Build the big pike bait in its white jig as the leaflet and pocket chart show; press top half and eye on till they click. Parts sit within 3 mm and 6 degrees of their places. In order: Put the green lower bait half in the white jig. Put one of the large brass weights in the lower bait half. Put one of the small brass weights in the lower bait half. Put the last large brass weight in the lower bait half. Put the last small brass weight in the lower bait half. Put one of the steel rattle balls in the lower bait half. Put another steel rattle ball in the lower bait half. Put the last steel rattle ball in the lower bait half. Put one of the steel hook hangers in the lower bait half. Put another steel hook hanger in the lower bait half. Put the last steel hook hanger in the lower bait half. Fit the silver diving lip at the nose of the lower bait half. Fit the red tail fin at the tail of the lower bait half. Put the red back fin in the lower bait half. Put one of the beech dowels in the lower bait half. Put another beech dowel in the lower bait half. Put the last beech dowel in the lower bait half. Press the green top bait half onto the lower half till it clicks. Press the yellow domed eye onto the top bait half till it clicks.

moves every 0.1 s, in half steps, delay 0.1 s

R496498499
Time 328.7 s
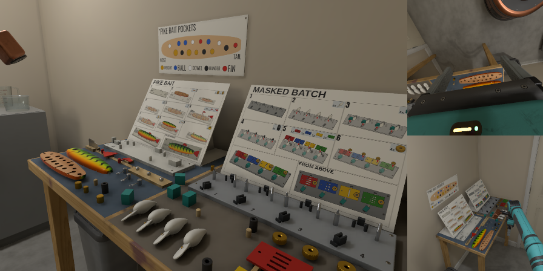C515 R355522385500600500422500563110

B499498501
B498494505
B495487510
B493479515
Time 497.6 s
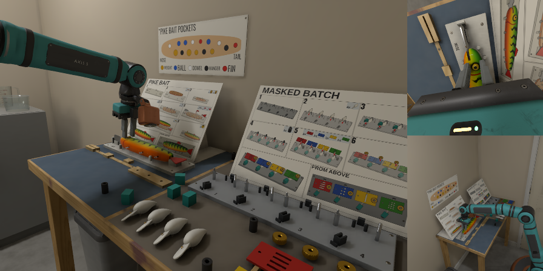C515 R429564472488599510564500577023

R476412481500500500540
R455404465501500498540
R438416452500500500540
R433432447500500500527
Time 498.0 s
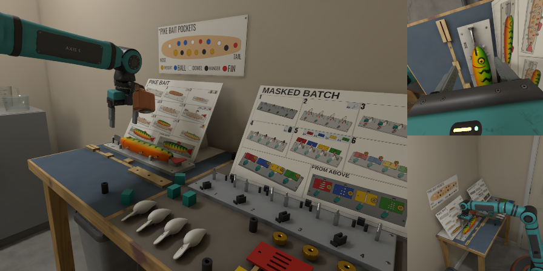C515 R423548467488599510564500577102

R445456456
R463472469
R480484482
R488492491
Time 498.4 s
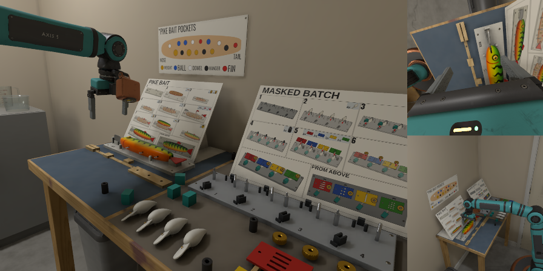C515 R415542461488599510564500577110

R493494494
hold
hold
hold
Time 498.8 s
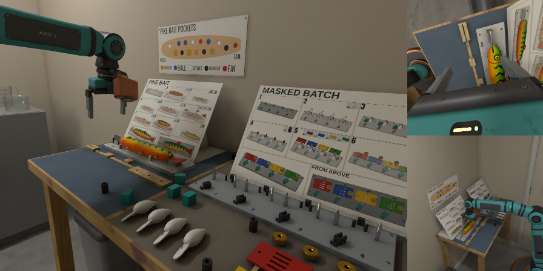C515 R414542461488599510564500577110

hold
hold
hold
hold
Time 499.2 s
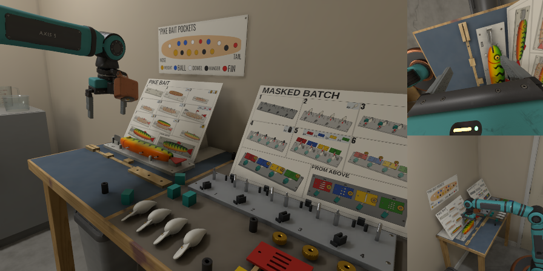C515 R414542461488599510564500577110

hold
hold
hold
hold
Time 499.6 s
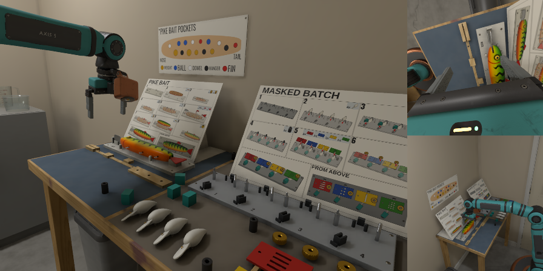C515 R414542461488599510564500577110

done
